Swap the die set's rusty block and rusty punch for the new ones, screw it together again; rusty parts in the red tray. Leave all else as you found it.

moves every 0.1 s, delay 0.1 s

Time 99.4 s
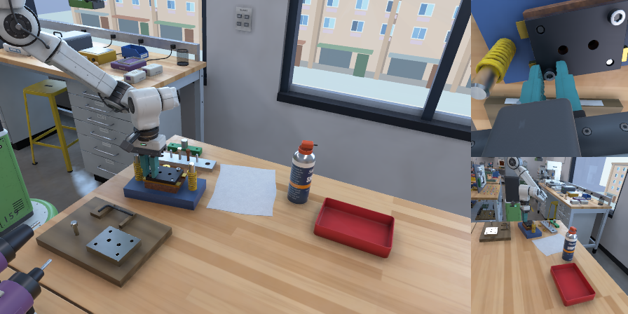C532 R440651463500600500597500477021e402616532

hold
R500500500500504500500
R500500500500524500500
R500500500500547500500e514479512
R500500500500559500500
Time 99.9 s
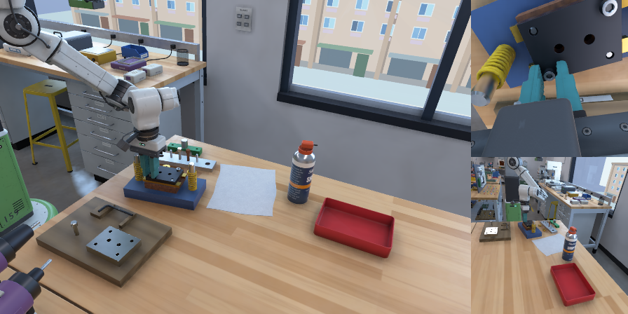C532 R440651462500600500589500455018e403615533

R500500500500561500500
R499499499499561500500e516474512
R499499500499560500500
R500499500500560500500
R500500500500561500500e514474506
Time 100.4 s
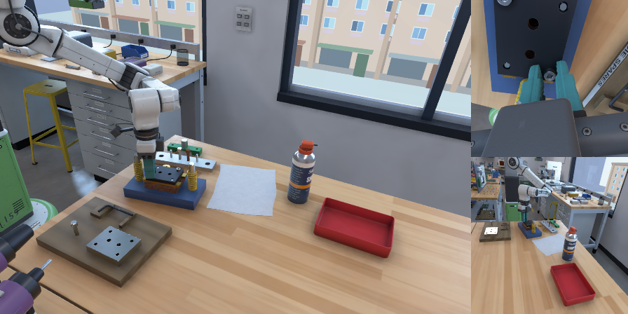C532 R440651463500600500502500400018e412601540

R500500500500561500500
R500499501499561500500
R500499500499561500500e511477504
R500499500500560500500
R500500500500560500500
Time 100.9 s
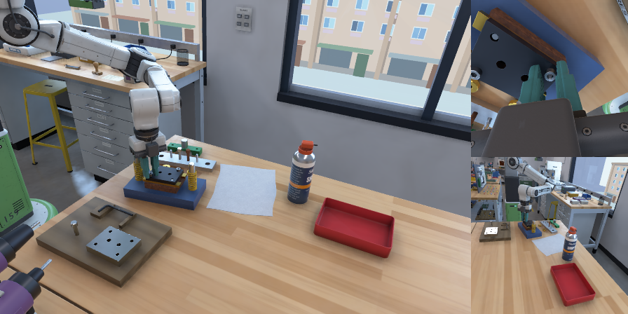C532 R440651463500600500412500453018e418589542

R500500500500561500500e509479500
R500499500499561500500
R499499500499561500500
R499500500500561499500e508481499
R500499500500561499500
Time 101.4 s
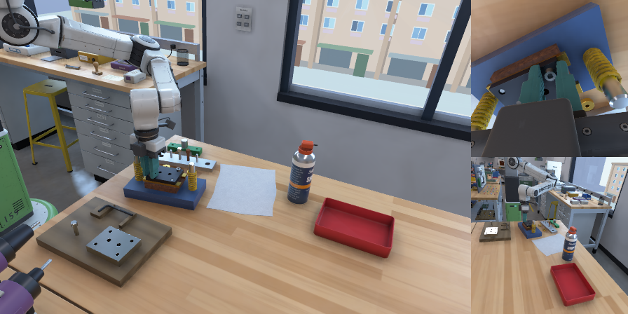C532 R440651462500600500418500557018e423578542

R500499500500561500500
R500500500500561500500e506483497
R500500500500561500500
R500500500500561500488
R500500500499560500500
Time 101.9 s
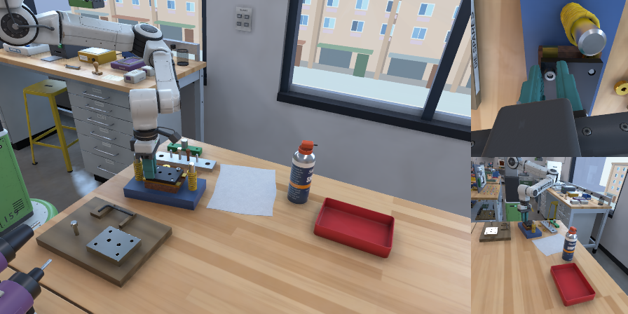C532 R440651462500600500514500599018e427569540

R500499500499556500500e504487497
R499499500500537500500
hold
hold
R500499500500500500500
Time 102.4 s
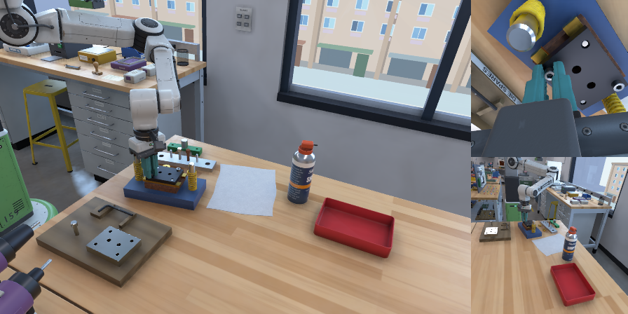C532 R440651462500600500571500570011e428564539

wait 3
R500499500500475500500
R500499500500450500500
R500499500500439500500e496512503
R500499500500438500500
R499499500500438501500
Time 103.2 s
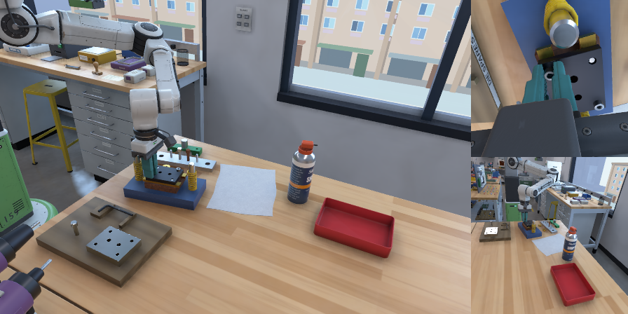C532 R440651462500600500523500597011e427568540

R499499500500438501500e494515503
R499499500500438500500
R500499499500438500500
R500499499500438500500e493519501
R500499499500438501500
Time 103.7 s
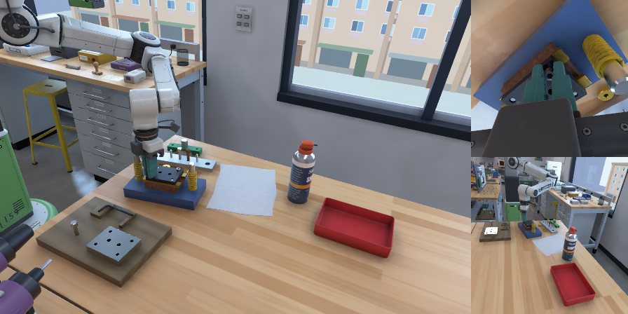C532 R440651463500600500422500563011e424576542

R500499499500437501500e493517501
R500499499500437500500
R500499499500438500500
R500499499499438500500
R500499499499438500500e489522498
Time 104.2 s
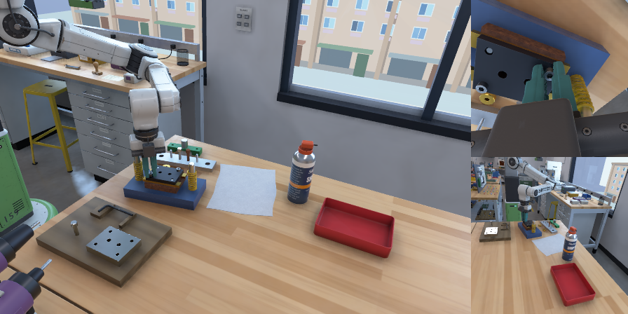C532 R440651463500600501410500457011e420587542

R501499499500438500500
R501499499500438500500
R501499499500438500500
R501499499500438500500e486524493
R501499499500438499500
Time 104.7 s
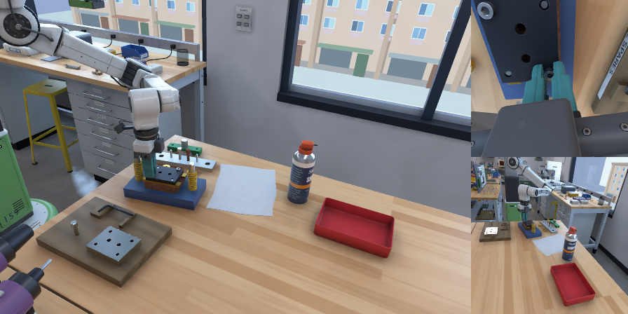C532 R440651463500600500499500400011e413599540

R501499500500437499500e485525491
R501499500500437500500
R501499500500438500500e484525487
R501499500500442500510
R500499500500463500507
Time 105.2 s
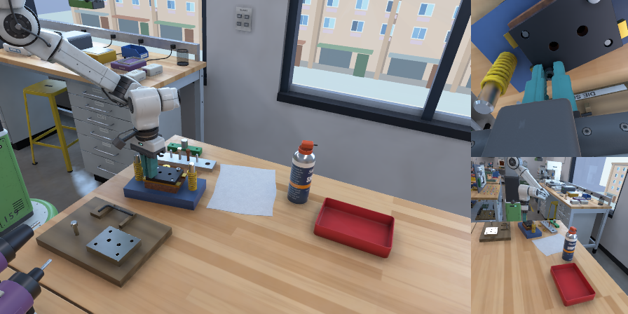C532 R440651462500600500590500456011e405612534

R500499500500485500500
hold
hold
hold
R500500500500505500500
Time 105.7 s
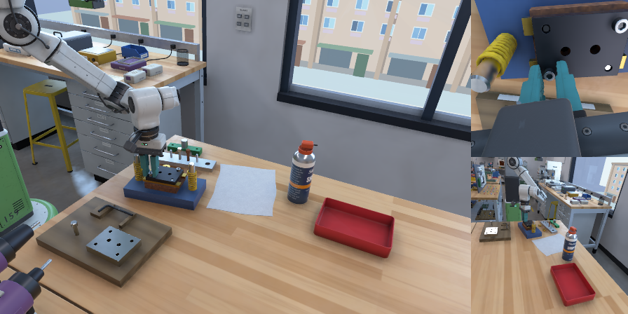C532 R440650463500600500599500488018e402617532

R500500500500526499500e508488509
R500500500500548499500
R500500500500559500500e517474515
R499500500500561501500
R500499500500562500500e516473512
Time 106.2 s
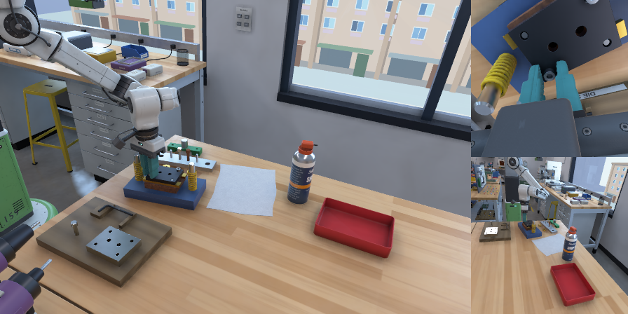C532 R440651462501600500577500436018e407609536

R500499500499562500500
R500499500499562500500e515474509
R499500500500562500500
R500499500500562500500
R500499500500562500500e512475504
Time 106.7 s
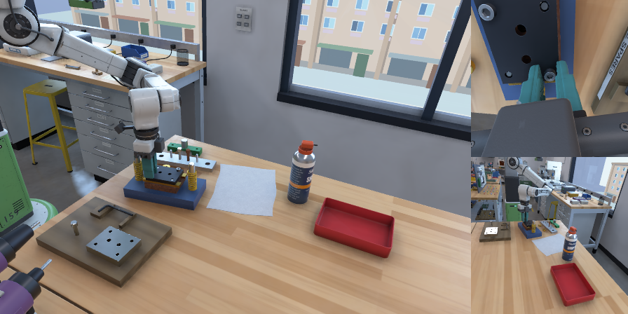C532 R440651462500600500487500401018e415596541

R500499500500562500500
R500500500500562500500
R500500500500562500500e510478501
R500500500500562500500
R500499500499562500500
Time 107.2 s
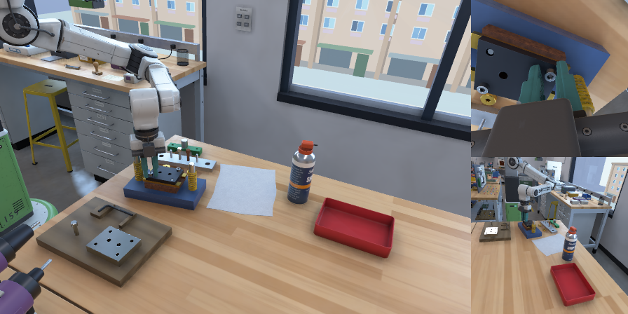C532 R440651462500600500402500479018e421584542

R499499500499562500500e508480500
R499499500500562500500
R500500500500562500500
R500500500500562500500e506483499
R500499500499562500500
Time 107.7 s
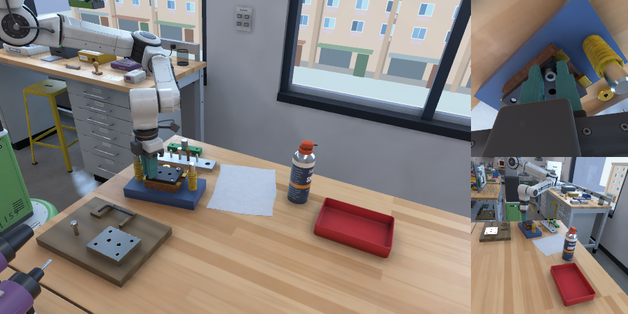C532 R440651462500600500438500579018e425574541

R500499500499562500500e506483496
R500500500500562500488
R500500500500563499500
R499500500499558500500
R500499500500537500500e503490498
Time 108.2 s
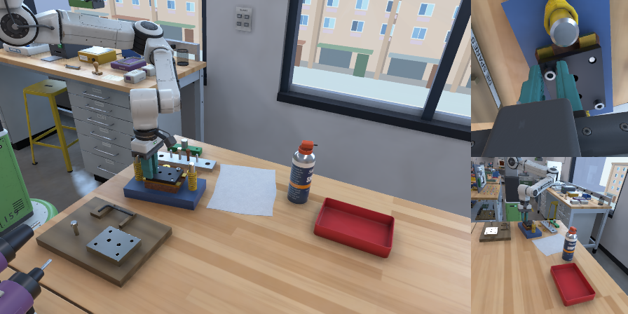C532 R440651462500600500544500590016e428566539

R500499500500515500500
hold
hold
hold
hold
R500499500500475500500
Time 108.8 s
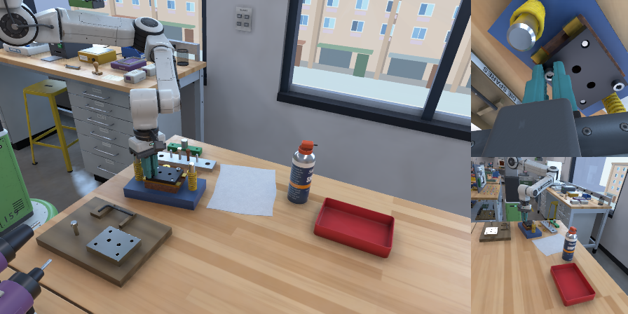C532 R440651462500600500571500570011e428564539

R500499500500450500500
R500499500500439500500e496512503
R500499500500438500500
R500499500500438500500
R500499500500438500500
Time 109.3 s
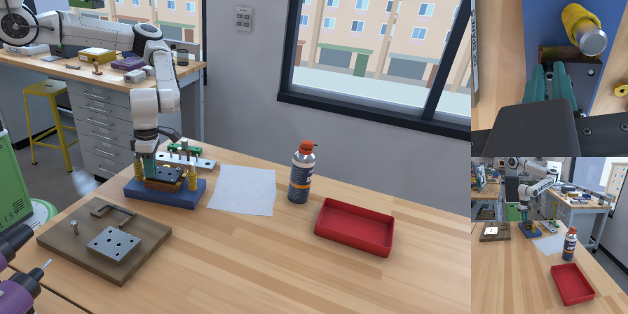C532 R440651463500600500489500599011e427569541

R500499499500438500500e495514502
R500499499500437500500
R500499499500437501500
R500499499500438501500e493518501
R500499499500438500500
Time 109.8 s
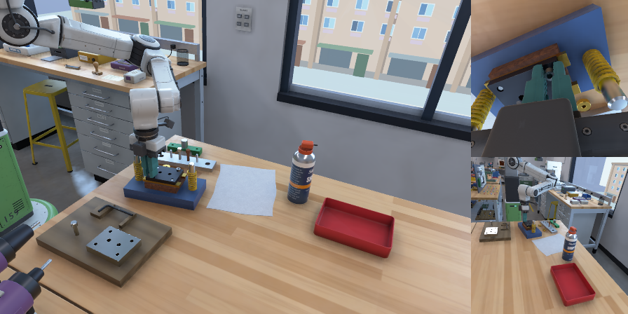C532 R440651463500600500406500533011e423578542

R500499499500438500500
R500499499500438500500e491520500
R500499499500438500500
R500499499500438500500
R501499499500438500500e489523497
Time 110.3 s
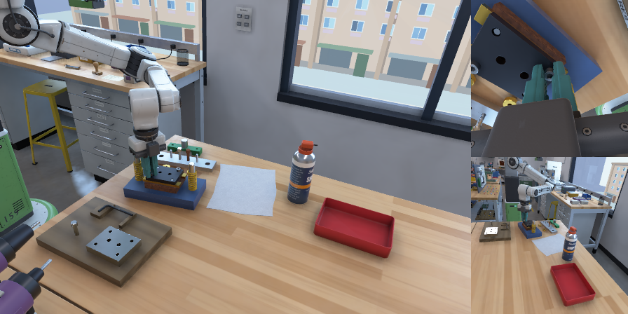C532 R440651463500600500429500430011e419588542

R501499499500438500500
R501499499500437500500
R501499499500437499500e486525494
R501499499500438499500
R501499500500438500500e485524491
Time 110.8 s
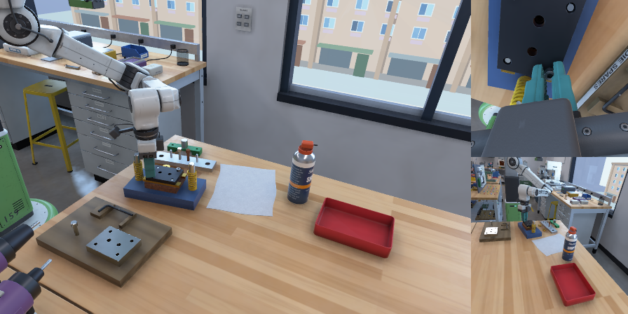C532 R440651462500600500532500405011e412601539

R501499500500438500500
R501499500500438500500e484525488
R500499500500442500510
R500499500500463500507
R500499500500485500500
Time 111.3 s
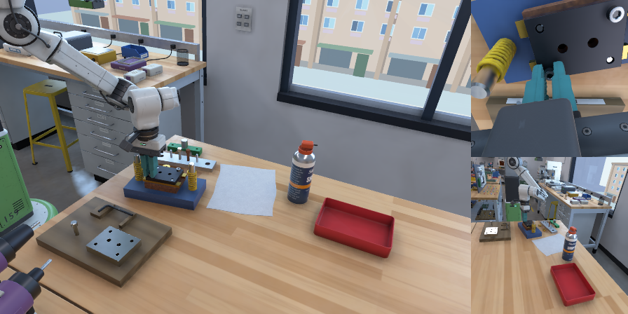C532 R440650462500600500597500475011e404614533

hold
hold
hold
R500500500500505500500
R500500500500525499500e509488508
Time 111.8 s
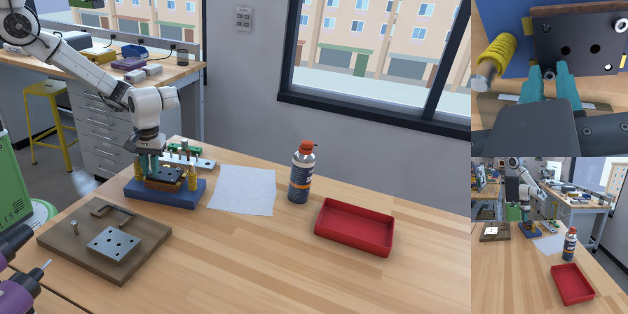C532 R440650462500600500599500487018e403616532

R500500500500548499500
R500499500500560500500e517474514
R500499500500562500500
R500499500500562500500e516473511
R499500500500562500500
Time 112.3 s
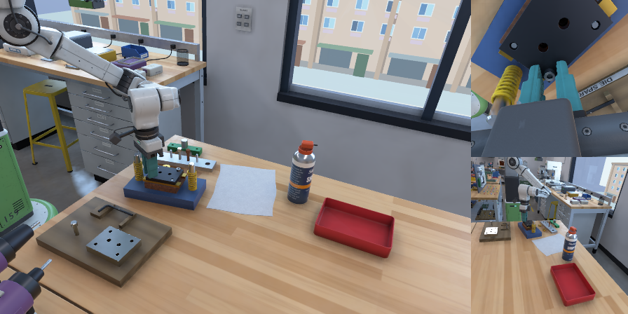C532 R440650462501600500552500414018e409606538

R499500500500562500500e515473508
R499500500500562500500
R500499500500561500500
R500499500500561501500e512476504
R500499500500562500500
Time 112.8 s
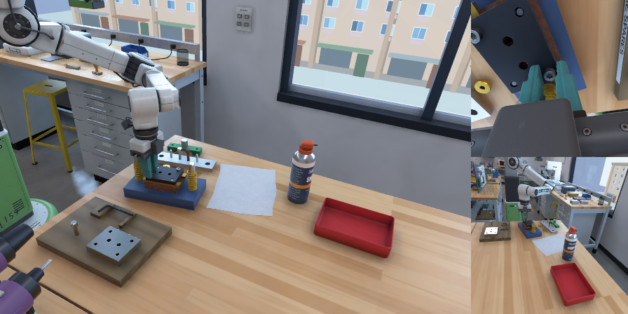C532 R440650462501600500446500416018e416593542

R500500500499562500500
R500500499499562500500e509478502
R500500500500562500500
R500499500500562500500
R500499500500562500500e508480499
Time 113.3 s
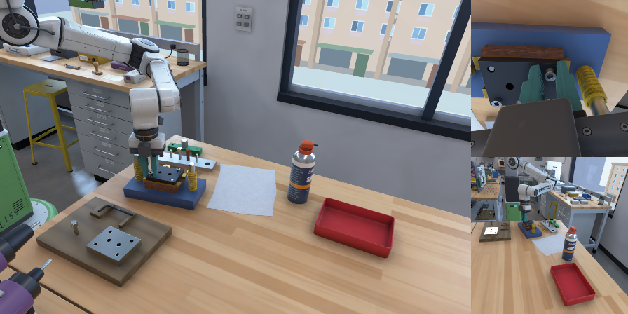C532 R440650462500600500401500512018e422581542

R500499500500562500500
R500500500500562500500
R500500500499562500500e506483498
R500499500499563500500
R499499500499563500500
